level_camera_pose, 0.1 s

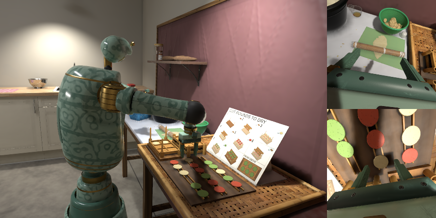R 148 479 1082, -1 100 -1, -94 -1 -35, 66. L -61 359 1586, 70 64 31, 40 1 -92, 110. Base. Camera 563, 1 21 98, 100 -3 0
R537620521499600499406499465066 L485590647570564531540501408110 B500500500

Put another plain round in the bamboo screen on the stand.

R537624521
